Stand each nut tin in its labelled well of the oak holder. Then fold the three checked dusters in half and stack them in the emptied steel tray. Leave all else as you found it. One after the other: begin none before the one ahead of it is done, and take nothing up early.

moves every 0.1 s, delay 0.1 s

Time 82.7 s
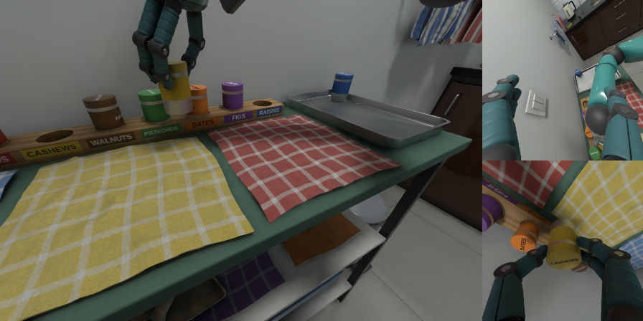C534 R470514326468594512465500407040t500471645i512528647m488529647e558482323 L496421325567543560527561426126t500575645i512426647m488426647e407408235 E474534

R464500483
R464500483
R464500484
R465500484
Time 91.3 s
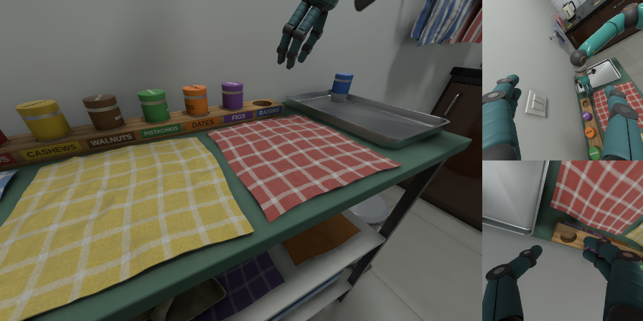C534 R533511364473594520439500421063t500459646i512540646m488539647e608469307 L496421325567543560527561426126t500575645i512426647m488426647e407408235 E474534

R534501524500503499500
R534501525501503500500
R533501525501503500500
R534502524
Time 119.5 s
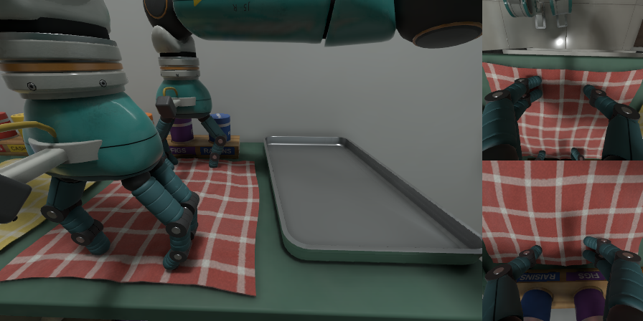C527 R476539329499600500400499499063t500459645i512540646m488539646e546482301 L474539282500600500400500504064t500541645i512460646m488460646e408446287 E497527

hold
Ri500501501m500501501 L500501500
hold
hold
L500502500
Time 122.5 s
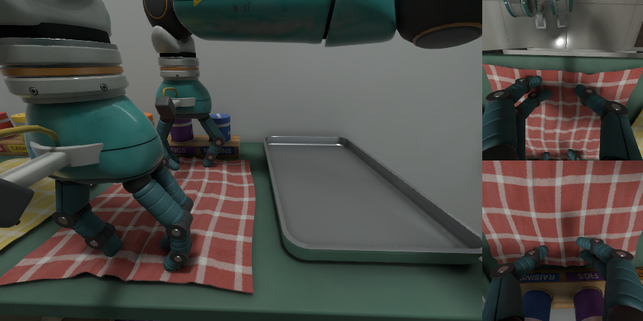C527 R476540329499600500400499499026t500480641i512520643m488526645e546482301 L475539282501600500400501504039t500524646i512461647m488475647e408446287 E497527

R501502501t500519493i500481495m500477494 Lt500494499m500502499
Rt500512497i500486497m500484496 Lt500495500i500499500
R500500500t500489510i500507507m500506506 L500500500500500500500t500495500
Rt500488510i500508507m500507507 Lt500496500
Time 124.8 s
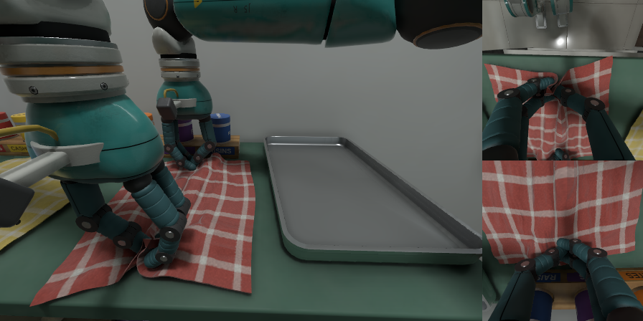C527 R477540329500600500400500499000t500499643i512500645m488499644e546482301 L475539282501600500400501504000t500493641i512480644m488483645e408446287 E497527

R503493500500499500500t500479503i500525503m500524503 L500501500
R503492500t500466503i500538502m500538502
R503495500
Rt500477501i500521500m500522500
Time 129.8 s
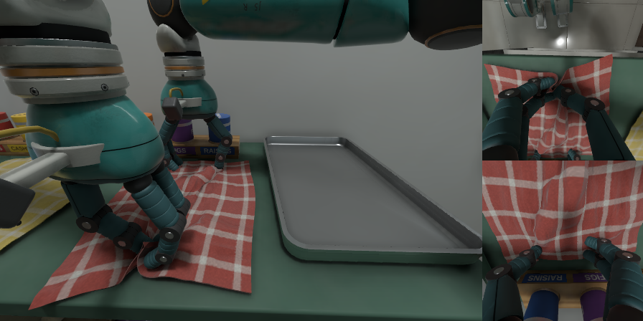C527 R479539328501600501400501498064t500459646i512540646m488540646e548482301 L475539282501600500400501504000t500493641i512480644m488484646e408446287 E497527

Rt500499500i500499500
R501504499t500499500
Rm500502501
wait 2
Rt500506500i500493500m500494500
Rt500512500i500488500m500488500
Rt500512500i500488500
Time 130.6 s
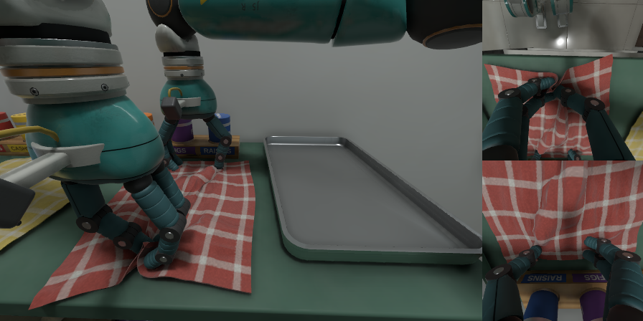C527 R479539328501600501400501498061t500460646i512538646m488539647e548482301 L475539282501600500400501504000t500493641i512480644m488484646e408446287 E497527

Rt500512500i500488500m500488500
Rt500509498i500494499m500492499
R503503500t500520494i500485496m500481496
Rt500529488i500477492m500472492
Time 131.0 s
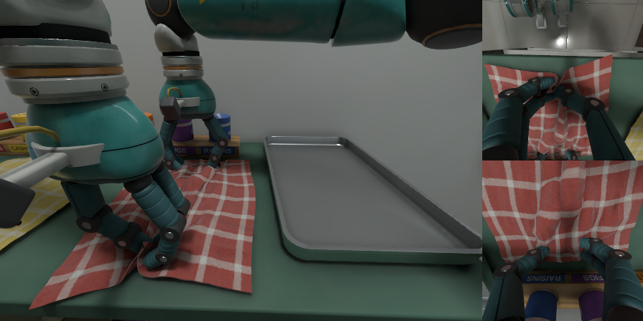C527 R479539328501600501400501498040t500474645i512527646m488533647e548482301 L475539282501600500400501504000t500493641i512480644m488484646e408446287 E497527

R502503500i500479494
R500502500t500487505i500507503m500505503
hold
R500500500t500480508i500515505 L500500500
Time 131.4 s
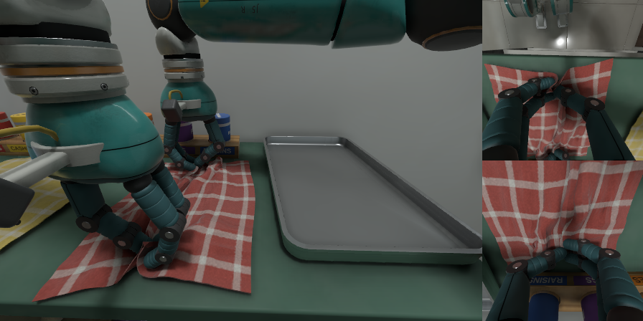C527 R479540327502600500400502498009t500488641i512513643m488514643e548482301 L475539282501600500400501504000t500493641i512480644m488484646e407446287 E497527

Ri500511503m500511503
Rt500495502i500509503m500509503
Rt500495501i500509502m500509502
Ri500509503m500509503
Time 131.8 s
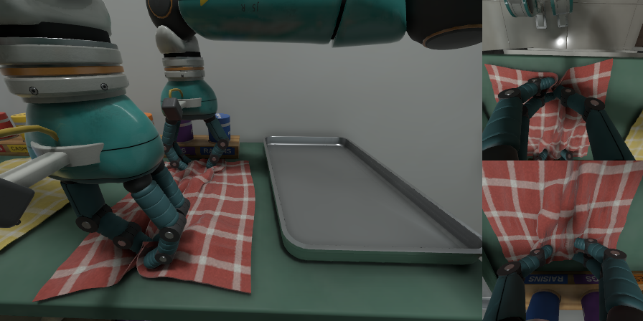C527 R480539328502600500400502498030t500474646i512522646m488521646e548482301 L475539282501600500400501504000t500493641i512480644m488484646e407446287 E497527

Ri500509502m500510502
Ri500509502
Rt500500501i500510502m500510502
Rt500501500
R498501500500500501500t500495500i500516502m500517502
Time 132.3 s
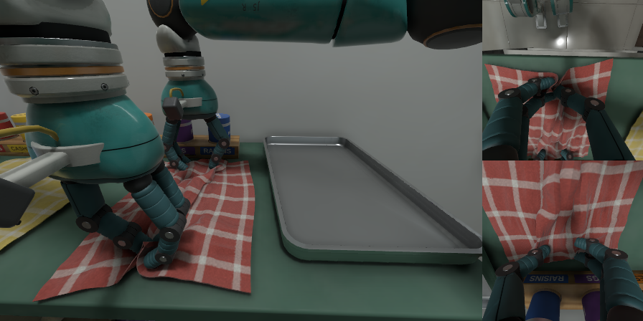C527 R480539328502600500400502498034t500473646i512524646m488524646e548482301 L475539282501600500400501504000t500493641i512480644m488484646e407446287 E497527

R499497500500500503500t500484499i500527501m500527501
R500493499500500504500t500486499i500527499m500528499
R501491498i500512498m500515498
R503493498t500497500i500497499m500497499
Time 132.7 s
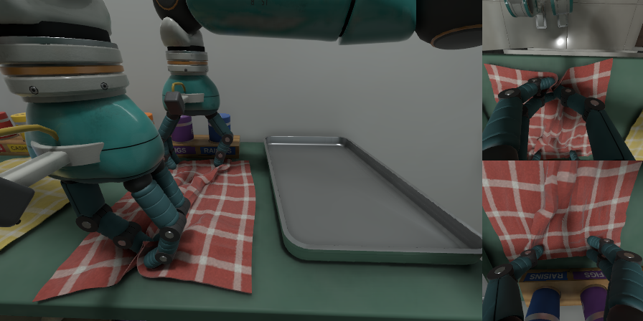C527 R480536327498600500400498498074t500459645i512549646m488551646e551482302 L475539282501600500400501504000t500493641i512480644m488484646e408446287 E497527

R503496499i500491500m500490500
R502499500
Rm500495500
Ri500498500
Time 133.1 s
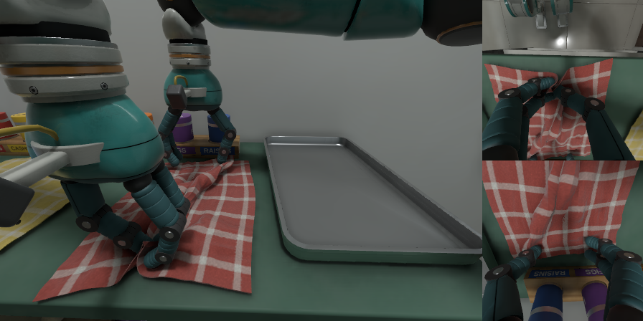C527 R481536327498600500400498498066t500458645i512541647m488541646e552482302 L475539282501600500400501504000t500493641i512480644m488484646e408446287 E497527

hold
Rt500501500
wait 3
R499502499
R498507497
R497511496499499499500
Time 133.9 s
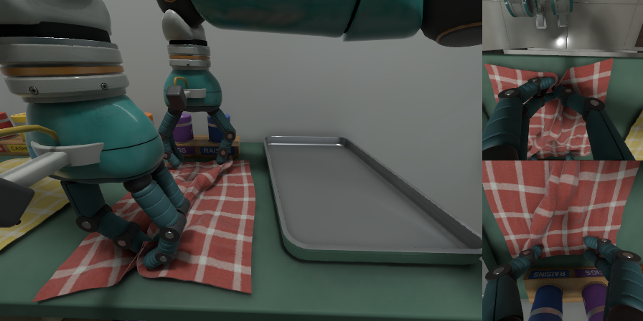C527 R480537326498600500400498498064t500459645i512541647m488541646e552482302 L475539282501600500400501504000t500493641i512480644m488484646e408446287 E497527

R498510497
R499507499500500500500
R500505500
hold
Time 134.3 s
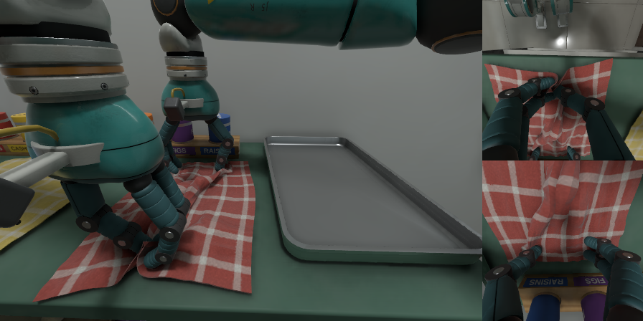C527 R480539326499600500400499498065t500459645i512541647m488540646e551483301 L475539282501600500400501504000t500493641i512480644m488484646e408446287 E497527

R500504500
R500503500
hold
R501502500
hold
Rt500500501m500499501
hold
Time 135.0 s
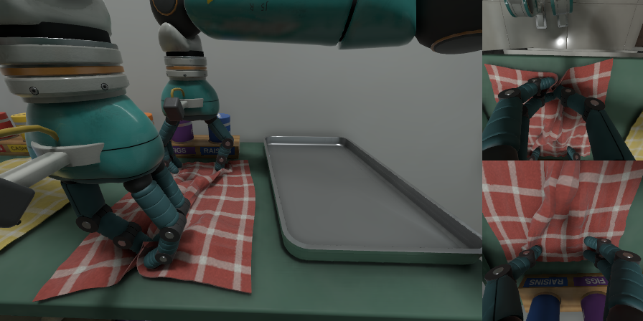C527 R480539326499600500400499497064t500459646i512541647m488540647e551483301 L475539282501600500400501504000t500493641i512480644m488484646e408446287 E497527

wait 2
R499503500
R496502500
R494502500
R492502500m500501500
R491501500
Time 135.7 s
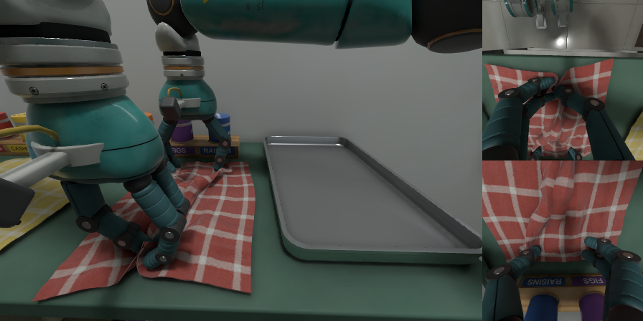C527 R478539326499600500400499498065t500457646i512540647m488537647e549483301 L475539282501600500400501504000t500493641i512480644m488484646e408446287 E497527

R491501500t500503499m500504499
R491501501t500504499
R491501501m500504499
R492501501m500504500
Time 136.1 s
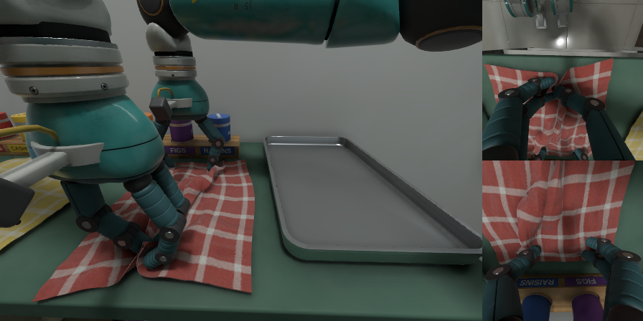C527 R475539326499600499400499498064t500459645i512540646m488539646e545483301 L475539282501600500400501504000t500493641i512480644m488484646e408446287 E497527

R492501500
R491501500
R491502501m500502501
R493502501m500501501
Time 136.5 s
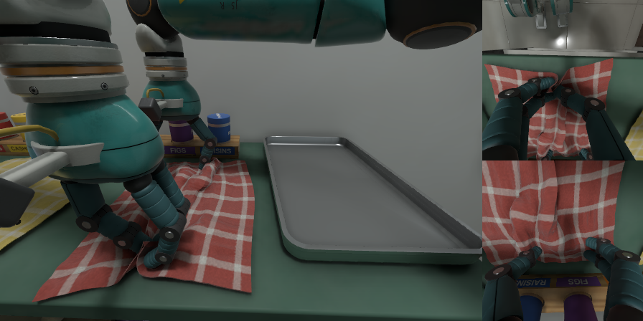C527 R471539326498600500400498498064t500459645i512540646m488541646e541482300 L475539282501600500400501504000t500493641i512480644m488484646e408446287 E497527

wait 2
R499502500
Rm500504501
R498502500t500502501
R496502501i500502501m500505501
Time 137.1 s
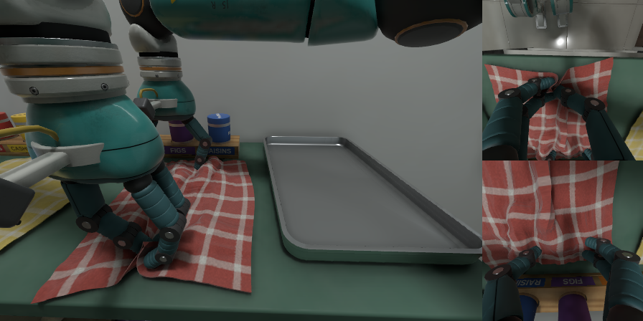C527 R470539326498600500400498498063t500459645i512539646m488538646e540482300 L475539282501600500400501504000t500493641i512480644m488484646e407446287 E497527

R493502501i500501501m500506501
R492502502i500499500
R491502502t500504500i500499500
R491501502i500500499m500506500
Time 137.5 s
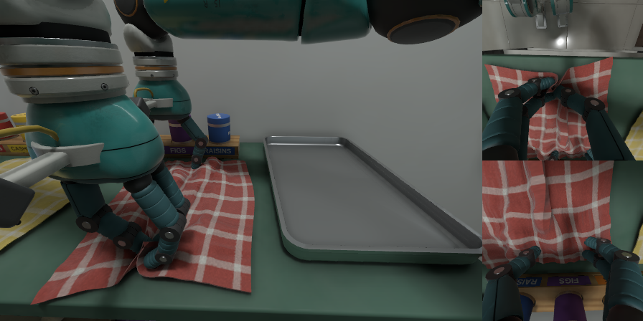C527 R467539327498600500400498498064t500458646i512540647m488539647e537481299 L475539282501600500400501504000t500493641i512480644m488484646e407446287 E497527

R492501501t500504499
R492502501
R493502502
hold
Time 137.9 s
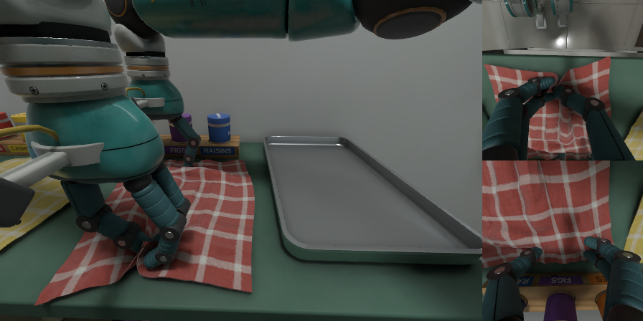C527 R464539327498600500400498498062t500460645i512540646m488540647e533480298 L475539282501600500400501504000t500493641i512480644m488484646e408446287 E497527

R498501501t500501500
Rt500501500
Rt500499500
R500500500
R500498500
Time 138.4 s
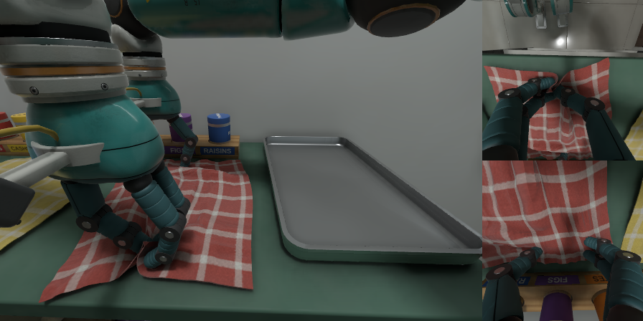C527 R463539327498600500400498498063t500460645i512540646m488541647e533480298 L475539282501600500400501504000t500493641i512480644m488484646e408446287 E497527

R500494501t500499500
R501489501m500499500
R503488500501500499500m500497499
R507492499m500496499
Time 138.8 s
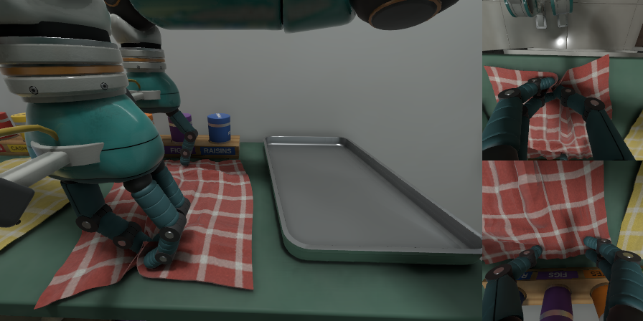C527 R464535327499600500400499498065t500459645i512540646m488543647e533478298 L475539282501600500400501504000t500493641i512480644m488484646e408446287 E497527

R511496500m500497500
R514499501
R516500500
R515501500
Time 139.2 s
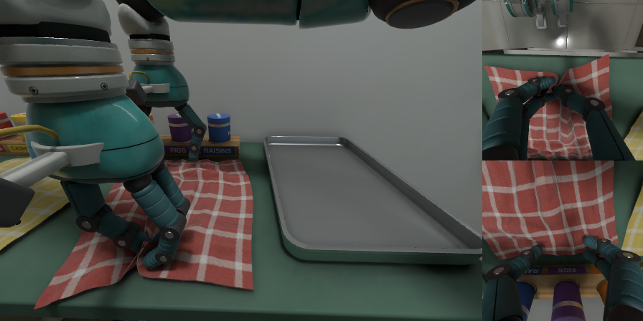C527 R470534328499600501400499498063t500459645i512540646m488540647e540479300 L475539282501600500400501504000t500493641i512480644m488484646e408446287 E497527

R513501500
R509501500
R506501501
hold
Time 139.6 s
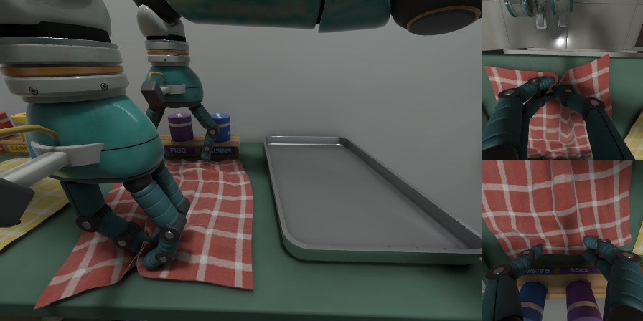C527 R474535328499600501400499498063t500459645i512540646m488540647e544480301 L475539282501600500400501504000t500493641i512480644m488484646e408446287 E497527

hold
hold
R498505498499498500500
R495511495499494500500
R495514495
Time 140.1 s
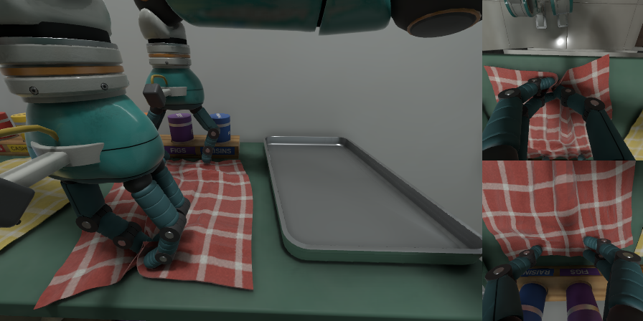C527 R473537327499600500400499494063t500459645i512540646m488540647e543481301 L475539282501600500400501504000t500493641i512480644m488484646e408446287 E497527

R497513497500498500500
R499511499
R500510500
R501509500
